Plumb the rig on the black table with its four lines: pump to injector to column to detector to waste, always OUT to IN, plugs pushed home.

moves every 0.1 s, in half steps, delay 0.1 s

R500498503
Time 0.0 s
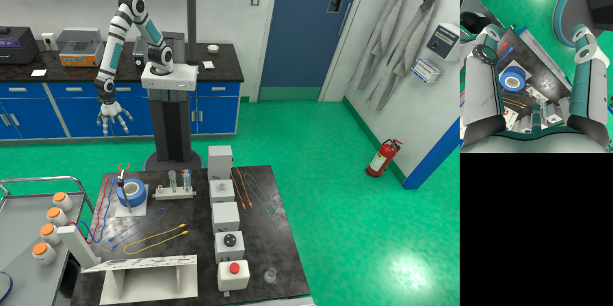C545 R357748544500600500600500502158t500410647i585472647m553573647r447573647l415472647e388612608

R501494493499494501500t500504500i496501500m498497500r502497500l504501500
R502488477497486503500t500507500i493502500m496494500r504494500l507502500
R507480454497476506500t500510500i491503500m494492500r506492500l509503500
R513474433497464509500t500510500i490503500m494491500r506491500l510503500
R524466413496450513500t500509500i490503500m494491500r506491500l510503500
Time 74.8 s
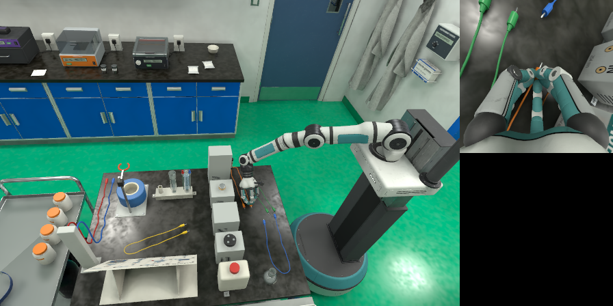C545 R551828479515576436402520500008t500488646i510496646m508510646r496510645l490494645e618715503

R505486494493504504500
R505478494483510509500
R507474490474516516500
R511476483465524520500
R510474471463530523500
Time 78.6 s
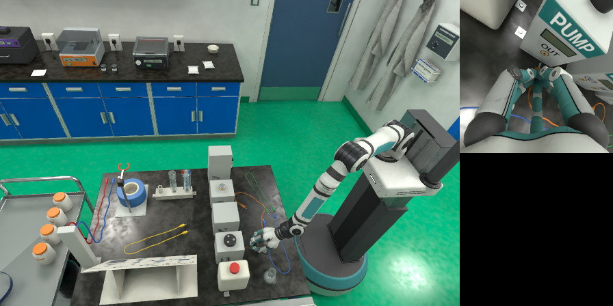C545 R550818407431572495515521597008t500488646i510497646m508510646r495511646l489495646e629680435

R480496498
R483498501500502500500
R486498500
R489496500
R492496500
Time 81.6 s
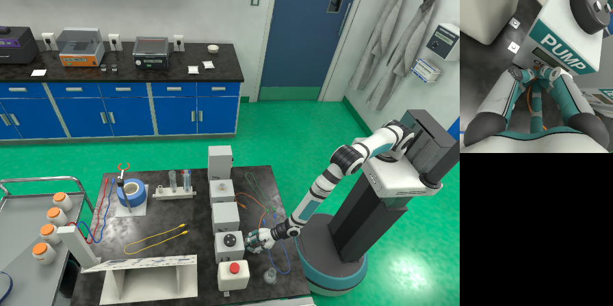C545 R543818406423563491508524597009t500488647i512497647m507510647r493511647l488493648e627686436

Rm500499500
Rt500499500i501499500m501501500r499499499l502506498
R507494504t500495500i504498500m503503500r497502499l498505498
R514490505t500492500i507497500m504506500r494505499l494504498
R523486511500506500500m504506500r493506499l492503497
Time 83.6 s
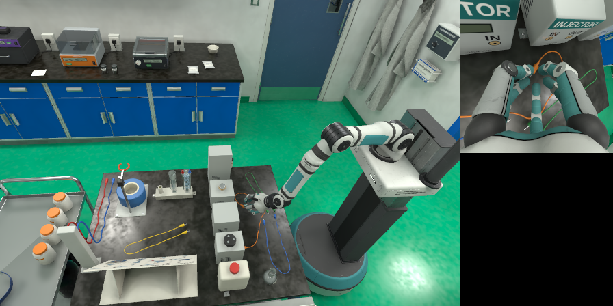C545 R546817469448576539576521562025t500479647i519494647m512516647r488517647l481494647e619676457

R495508512
hold
R501498501
hold
R500498503t500499500i502500500m501501500r500501500l499499500
R488498510t500495500i505499500m503504500r498504500l496498500
R474500519t500492500i508498500m505507500r496506500l492497500
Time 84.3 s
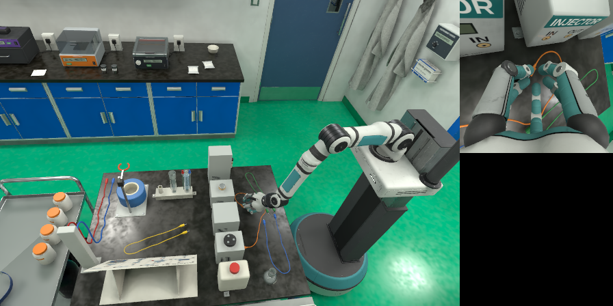C545 R545818470448575540576520562026t500479647i520494647m512517647r488517647l480494647e618678459

R470510524m504506500l493498500
R475520521
R486524512
R495522506
R499518504
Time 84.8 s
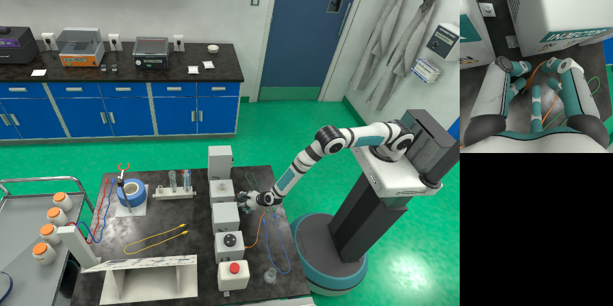C545 R539823475448576540576520562040t500471647i527492647m517523647r484523647l473491647e616685462

R500512503
Ri500500499
hold
Rr499501500
Rr498501500
Rt500502500i499500501m499498500r500498500l501500501
R501500501t500505500i496501500m497496500r502496500l504501500
R503500500t500505500m497496500
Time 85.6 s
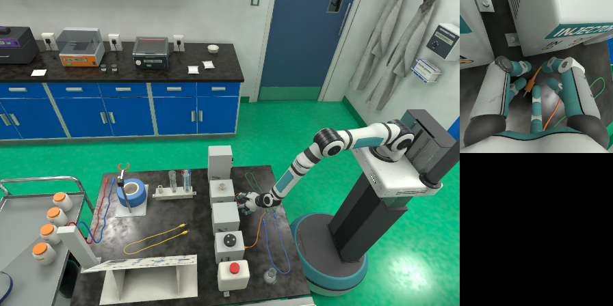C545 R538825475448575539576520562039t500472647i527491647m516522647r484522647l474491647e616687462

R504500501t500505500i495502500m497496500r503496500l505502500
R504500501t500505500i495501500m497496500r503496500l504502500
R503500500t500504500i495501500m497496500r503496500l504502500
R503500500t500502499i497501499m498497499r502497499l503501499
Rt500506497i492503496m495493496r505493496l508503496
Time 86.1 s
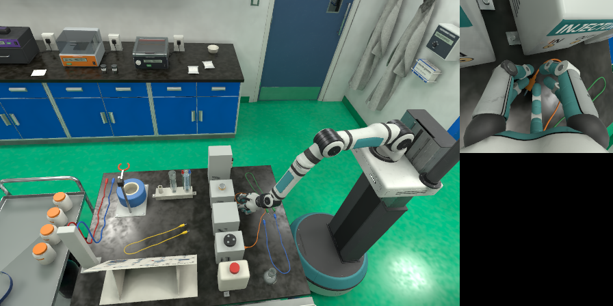C545 R539826474448575539576520562025t500480647i520493647m512517647r488517647l480493647e616687462

R504498501500502500500t500507497i491503495m494492495r505491495l510504495
R506496500500508500500
R508492500499516501500i496501498r502493497
R514492497499526501500t500495503i506498504m504505504r495501502l496502502
R518490495500534500500m504506504r494501503l495503503
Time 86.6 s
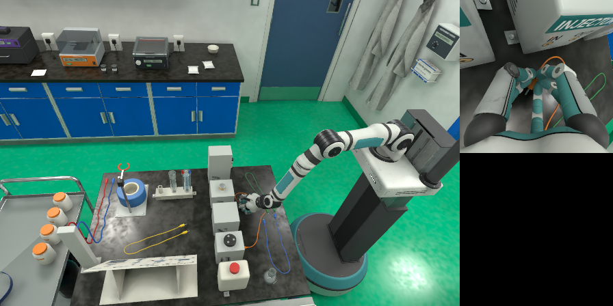C545 R540825474451575544581521555011t500486644i512496642m507509643r493515645l486492644e617687460

R520492494501538499500r493501502l495503503
R518494495500538500500r496499501l497504501
R518498495500538500500r497498500
R517496497500538500500l500503500
R517498497500538500500r499497499l501503499
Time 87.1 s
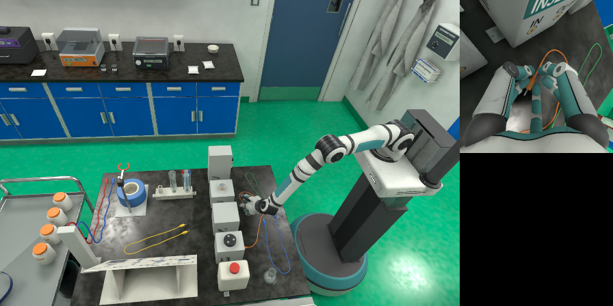C545 R545824473469575558595521524023t500481647i518494646m511515646r487518648l479494648e618692455

R515498495500538500500r500497499l502503499
R514500497500538500500l503503498
R511500497500538500500r501496498l504503498
R510502498500538500500
R508502500499538499500r502495498l504503498
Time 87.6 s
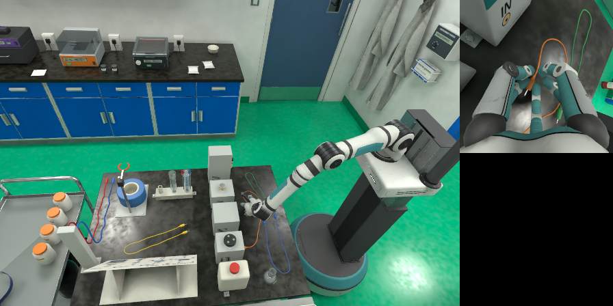C545 R549824471491575565597521489023t500481647i518494646m511515646r487517648l480494648e619702454

R507504501499532499500l504503498
R504504501500524500500r501495498l504503498
R504502501500514500500r500495498l504503498
R503500503500508500500r500495498
R501500501
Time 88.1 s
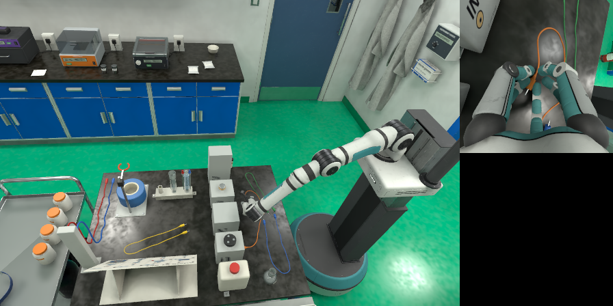C545 R551826471506576565592520467022t500481647i518494646m511515646r489516647l482493647e620713456

R503500503500502500500l503504498
Rr499495498
hold
Rt500498500i502500500m501501500r498496499l501504499
Rt500495500i505499500m503504500r495499499l497503499
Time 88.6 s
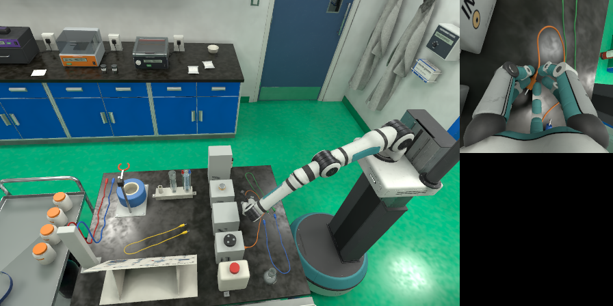C545 R551826471507576565592520466021t500481647i518494646m511515646r490516646l482493646e621714457

R501496501t500492500i508498500m505507500r492503499l492502499
R501494501r491504499l491502498
R503492503r492504500l492501499
R503484503r494504501l493500500
R503478503
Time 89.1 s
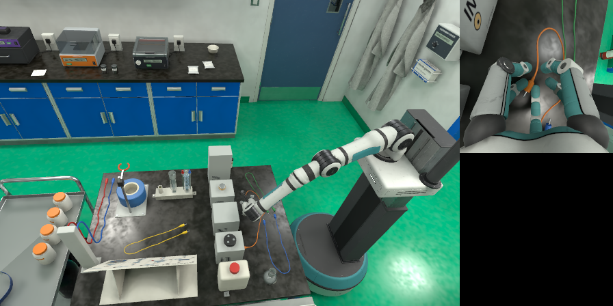C545 R551825471507576565592520466038t500473647i526492646m516522646r482520645l474494645e620711456

R501482501r501502501l499498501
Rr503501501l502498501
Rr504500500l503498501
hold
Rt500502500i499500500m500499500r501500500l500499501
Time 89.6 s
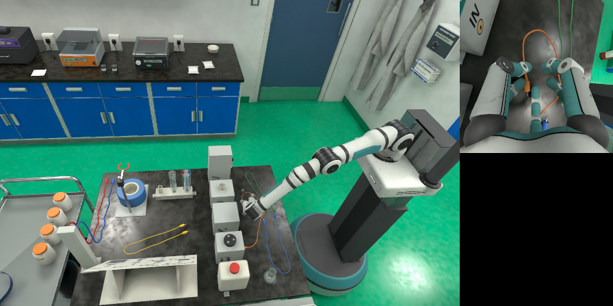C545 R551822471507576565592520466039t500473647i526492646m516522647r483523646l473492646e620709456

R503488503501494501500t500505499i496501500m498496500r503497500l503501500
R503478503501484501500t500506500m497496500l504501500
R503472503500470500500t500505500i495501500m497496500r503496500l505502500
R506474505500458500500i496501500m497497500r503496500l505501500
R506476508500450500500i499501499m499499499r501499499l501500499
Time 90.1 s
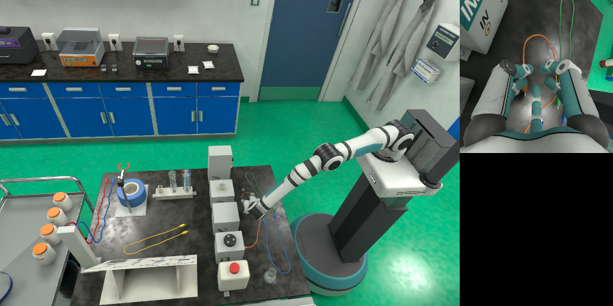C545 R550818471496575566596521481029t500479647i522493647m513518647r486519647l477493647e618694454

R506478508500446500500t500505498i494502497m496495497r504495497l506502497
R506480511500444500500t500500499i499500500m500499500r501498500l502501500
R506482511500444500500t500499500m500500501
R506484514500446500500
R506486514500446500500
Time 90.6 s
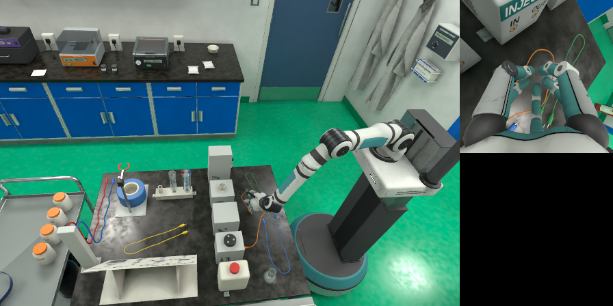C545 R551813473465575556593521531024t500480646i519493646m512516646r488516646l480494646e619676456

R506490514500446500500
R503492514500448500500
R503494514499450501500
R503494514499450501500
R503496514500450500500
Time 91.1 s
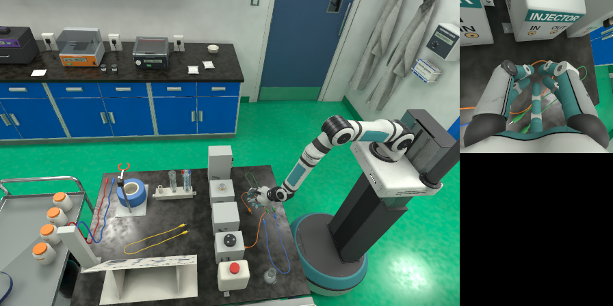C545 R551812476443575533568521570025t500480646i520493646m512517647r488516646l480494647e619667465

R502496515500450500500
R502498515500448500500
R503498514500446500500
R502500515499446501500
R502502515497446500500
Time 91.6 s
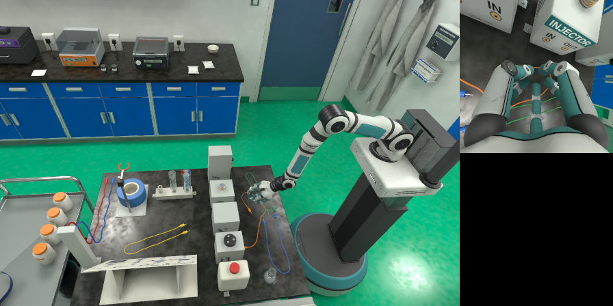C545 R552811478434575504528520594025t500480646i520493646m512517647r488516646l480494647e617665480

R500502514497446500500
R500502514499446501500
R500504514500448500500
R499504513500448500500
R498504511499448501500
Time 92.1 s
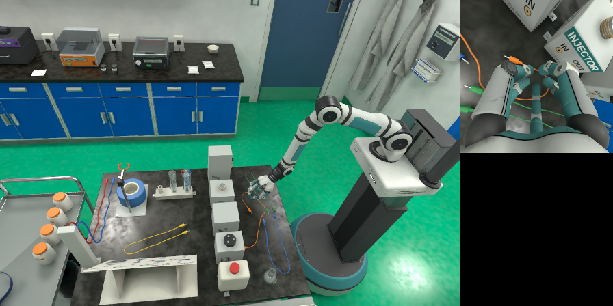C545 R552813481439575475486520597025t500480646i520493646m512517647r488516646l480494647e617667494

R499506510499448501500
R500508508500446500500
R499508507500446500500
R499510507500444500500
R500510506500444500500
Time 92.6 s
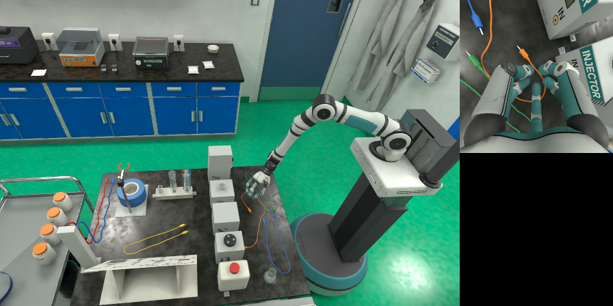C545 R552815483460575448438520576025t500480646i520493646m512517647r488516646l480494647e617676506

R500512503500444500500
R500512500500446500500
R500512500500454500500
R501512499500466500500
R503516494
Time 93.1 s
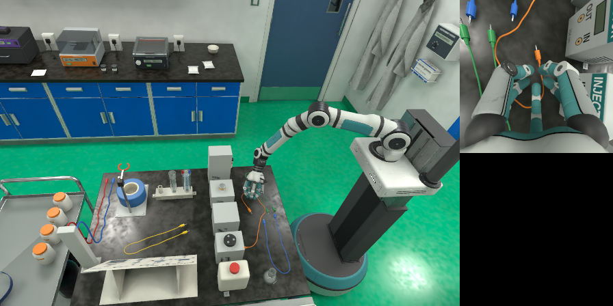C545 R552819483488575435410520540025t500480646i520493646m512517647r488516646l480494647e616689508

R503514491500496500500
hold
hold
hold
hold
hold
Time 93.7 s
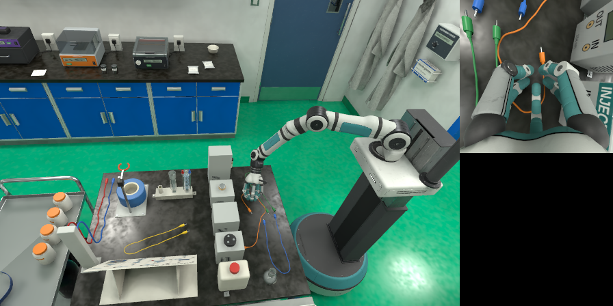C545 R552821482491575435409520536025t500480646i520493646m512517647r488516646l480494647e616691508

R501498499
hold
R501498499
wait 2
R492498482
R483498462500498500500
R479502453500496500500
R480508457500496500500
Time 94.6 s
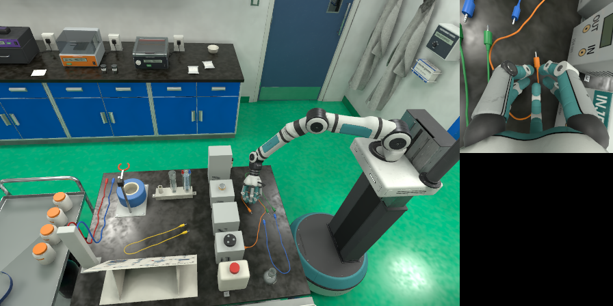C545 R549821475492575435408520535025t500480646i520493646m512517647r488516646l480494647e615693503

R486516468
R492520482
R497518492
R500512500
R507506504
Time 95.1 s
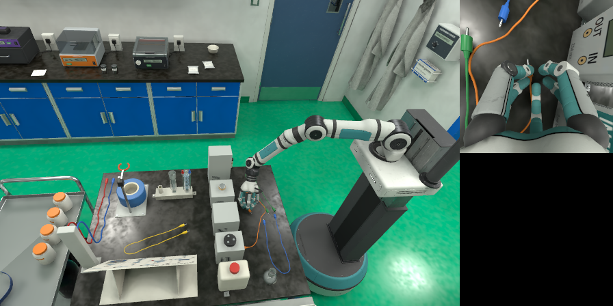C545 R546826470493575435408520534024t500480646i520493646m512517647r489516646l481494646e615700500

R513502507
R519500509r498501501
R523500513
R526500513l497500501
R526498513r497501501
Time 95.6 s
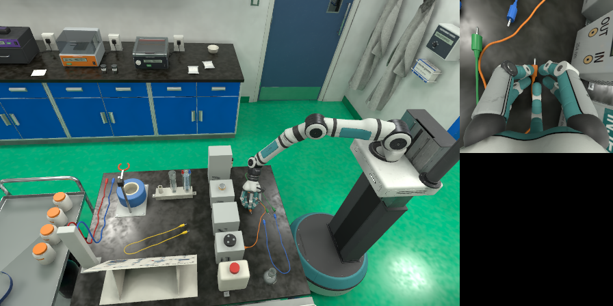C545 R551826473492575435408520534024t500479646i520493646m512517647r490516646l483494646e615697502

R519490512500496500500l496500502
R509482514500492500500r497501501l496499502
R498476520500482500500l499499501
R491476527500474500500r501500500l501500500
R490484529500472500500r501500500
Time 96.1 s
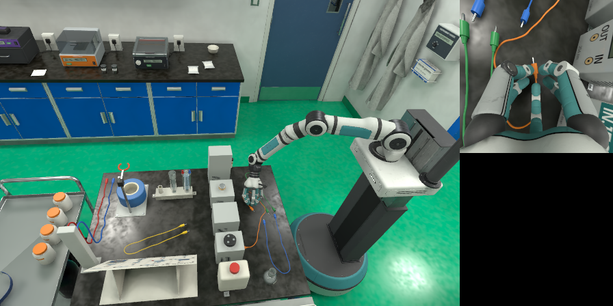C545 R552822477500575434405520522025t500479646i520493646m512517647r487517647l479493647e615696504

R492490526500476500500l501500499
R495494517500484500500
R499496510500492500500
R502498504500496500500
hold
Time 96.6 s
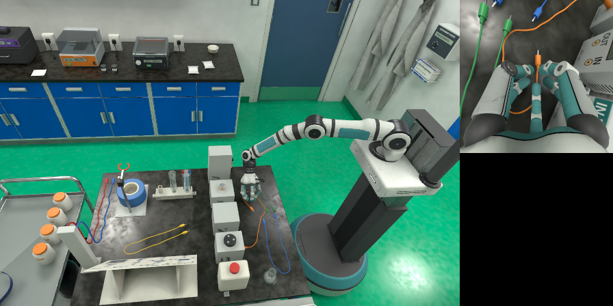C545 R551821481509575435402520509025t500479646i520493646m512517647r488517647l480494646e616703505

hold
R501498499
R501498496500498500500
R501498482501490501500
R502498466500480503500
R503504462499472504500
